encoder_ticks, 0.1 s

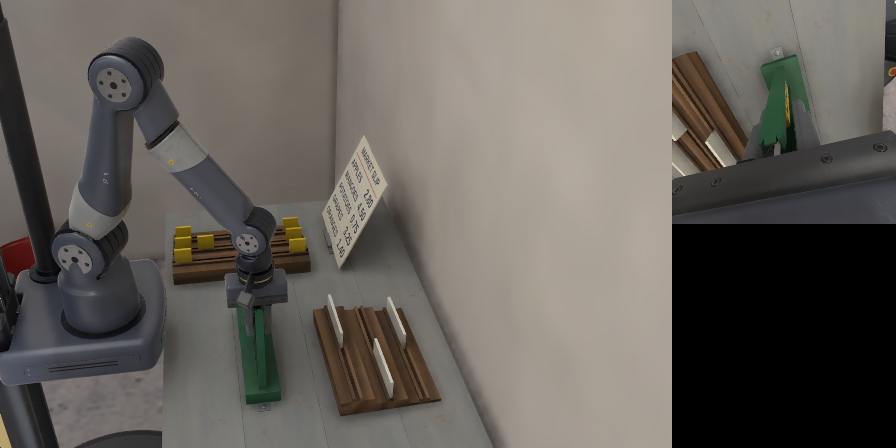R joints 21 24 115 0 41 -111, 358 -116 175, 0 0 -100, -100 0 0, 22. Torso joints 533. Base. Camera 295 -1202 1135, 16 82 -55, 98 -18 2
2289,2326,3354,2047,2512,783,22,533,0,0,2048

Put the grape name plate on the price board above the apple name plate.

2288,2303,3347,2047,2542,784,22,533,0,0,2048
